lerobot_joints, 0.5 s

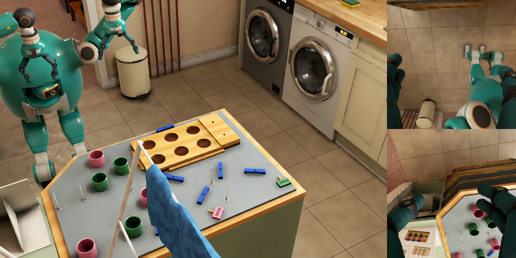R joints 157 44 -75 92 130 -103 -1, 371 20 309, 0 0 -100, 1 100 0, 72, tips 0 -46 145, 12 43 147, -12 43 147. L joints 54 137 9 106 -37 105 -57, 327 330 320, 0 0 -100, 0 -100 0, 126, tips 0 75 145, 12 -74 147, -12 -74 147. Torso joints 341. Base. Camera 1851 57 1120, -73 28 -62, 38 93 -2
{"right_j1.pos": 157.0, "right_j2.pos": 44.3, "right_j3.pos": -74.6, "right_j4.pos": 91.7, "right_j5.pos": 129.8, "right_j6.pos": -102.6, "right_j7.pos": -1.3, "right_grip.pos": 57, "right_thumb_x.pos": 0.0, "right_thumb_y.pos": -46.2, "right_thumb_z.pos": 145.3, "right_index_x.pos": 11.5, "right_index_y.pos": 42.8, "right_index_z.pos": 146.6, "right_middle_x.pos": -11.5, "right_middle_y.pos": 42.8, "right_middle_z.pos": 146.6, "left_j1.pos": 54.3, "left_j2.pos": 137.1, "left_j3.pos": 8.9, "left_j4.pos": 106.4, "left_j5.pos": -36.8, "left_j6.pos": 105.4, "left_j7.pos": -56.7, "left_grip.pos": 100, "left_thumb_x.pos": 0.0, "left_thumb_y.pos": 75.1, "left_thumb_z.pos": 145.4, "left_index_x.pos": 11.5, "left_index_y.pos": -74.1, "left_index_z.pos": 146.5, "left_middle_x.pos": -11.5, "left_middle_y.pos": -74.1, "left_middle_z.pos": 146.5, "t1.pos": 340.6, "forward.pos": 0.0, "left.pos": 0.0, "turn_left.pos": 0.0}

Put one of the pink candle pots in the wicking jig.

{"right_j1.pos": 160.1, "right_j2.pos": 43.1, "right_j3.pos": -77.3, "right_j4.pos": 92.4, "right_j5.pos": 128.5, "right_j6.pos": -102.8, "right_j7.pos": 9.4, "right_grip.pos": 55, "right_thumb_x.pos": 0.0, "right_thumb_y.pos": -43.8, "right_thumb_z.pos": 145.7, "right_index_x.pos": 11.5, "right_index_y.pos": 43.3, "right_index_z.pos": 146.6, "right_middle_x.pos": -11.5, "right_middle_y.pos": 43.3, "right_middle_z.pos": 146.6, "left_j1.pos": 54.3, "left_j2.pos": 137.1, "left_j3.pos": 8.9, "left_j4.pos": 106.4, "left_j5.pos": -36.8, "left_j6.pos": 105.4, "left_j7.pos": -56.7, "left_grip.pos": 100, "left_thumb_x.pos": 0.0, "left_thumb_y.pos": 75.1, "left_thumb_z.pos": 145.4, "left_index_x.pos": 11.5, "left_index_y.pos": -74.1, "left_index_z.pos": 146.5, "left_middle_x.pos": -11.5, "left_middle_y.pos": -74.1, "left_middle_z.pos": 146.5, "t1.pos": 340.6, "forward.pos": 0.0, "left.pos": 0.0, "turn_left.pos": 0.0}
